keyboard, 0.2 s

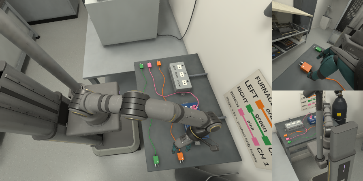R 155 685 -4, 5 91 -42, -99 -1 -15, 34, tips 13 7 104, 12 72 106, 5 37 62. Base. Camera 732, -7 90 43, 100 8 0

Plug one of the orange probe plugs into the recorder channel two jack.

> f1
